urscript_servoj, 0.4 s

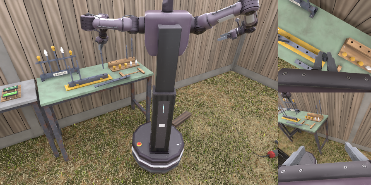R joints 46 136 -82 107 -8 78 -127, 265 -485 1184, 45 74 -50, 86 -52 0, 110. L joints 70 109 -74 121 -75 -17 -23, 341 540 1066, 22 31 -92, 82 -58 0, 11. Torso joints 827. Base. Camera -1188 164 1615, 83 1 -56, 1 -100 0
servoj([0.8002, 2.3772, -1.4317, 1.8635, -0.1421, 1.3558, -2.2093]) # right
rq_move(0) # right
servoj([1.2170, 1.8983, -1.2849, 2.1051, -1.3130, -0.2908, -0.4079]) # left
rq_move(229) # left
set_torso([0.827])
set_base([0.000, 0.000, 0.0000])

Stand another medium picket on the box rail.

servoj([0.7996, 2.3754, -1.4309, 1.8624, -0.1425, 1.3550, -2.2087]) # right
servoj([1.1830, 2.1329, -1.4016, 2.1360, -1.1589, -0.2790, -0.4384]) # left
rq_move(254) # left
